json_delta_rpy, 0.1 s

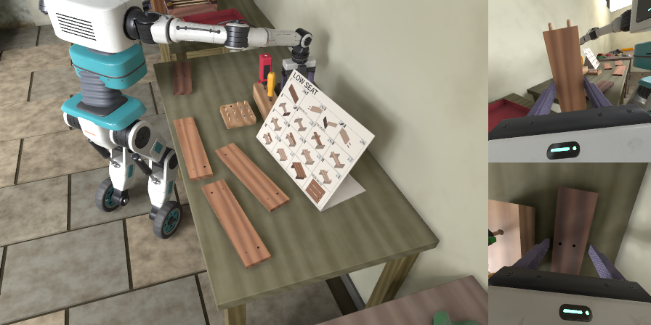R 379 -692 37, 0 0 -100, 66 -75 0, 101. L 504 94 182, -16 -99 0, -99 16 0, 68. Base. Camera -968 -1137 998, 64 33 -70, 46 -89 0

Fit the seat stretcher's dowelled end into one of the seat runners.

{"right": {"position": {"x": 0.5, "y": 0.3, "z": -7.6}}, "left": {"grip": 0.42}}
